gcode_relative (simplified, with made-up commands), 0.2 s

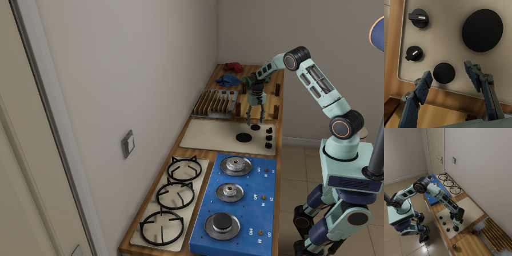R 440 -394 920, 0 1 -100, 85 53 1, 74. Base. Camera 339 1294 1886, 24 -82 -51, -97 -25 -5

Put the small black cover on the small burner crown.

G91 G1 X-1.7 Y-21.0 Z-8.1 A0.0 B0.1 C-1.7 S73.8
